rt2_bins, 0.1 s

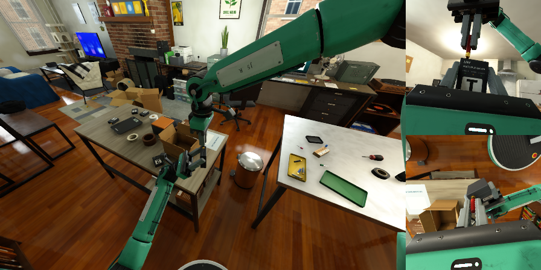R 516 -1 362, -1 -2 -100, -95 33 0, 9. L 501 5 302, -1 -74 68, -100 1 -1, 54. Base. Head 0 40. Camera 140 0 710, 76 0 -65, 0 -100 0

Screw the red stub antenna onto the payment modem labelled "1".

0 129 128 128 128 128 128 237 128 128 128 128 128 128 152 128 128 128 128 128
